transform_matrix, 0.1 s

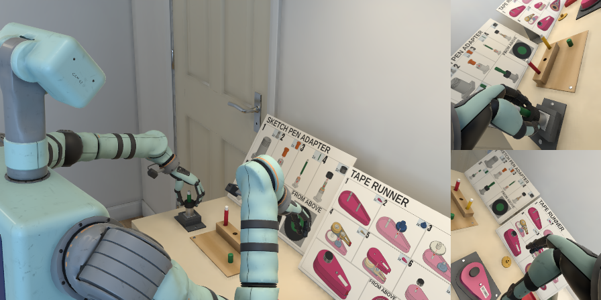R 499 -132 225, 0 0 -100, 100 0 0, 81, tips 13 -10 103, 18 89 104, 3 90 105. L 626 369 69, 0 1 -100, -77 64 1, 28, tips 14 -21 104, 20 -62 105, 5 -61 105. Camera -273 -811 851, 61 69 -38, 75 -66 0
right matrix: 0.001 1.000 -0.003 0.499 1.000 -0.001 -0.002 -0.132 -0.002 -0.003 -1.000 0.225; gripper: 0.081; thumb: 0.013 -0.010 0.103; index: 0.018 0.089 0.104; middle: 0.003 0.090 0.105
left matrix: -0.640 -0.769 -0.002 0.626 -0.769 0.639 0.008 0.369 -0.005 0.007 -1.000 0.069; gripper: 0.028; thumb: 0.014 -0.021 0.104; index: 0.020 -0.062 0.105; middle: 0.005 -0.061 0.105

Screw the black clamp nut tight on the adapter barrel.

left matrix: -0.387 -0.922 -0.006 0.626 -0.922 0.387 0.006 0.369 -0.004 0.007 -1.000 0.069; gripper: 0.041; thumb: 0.013 -0.013 0.104; index: 0.020 -0.067 0.105; middle: 0.005 -0.066 0.105
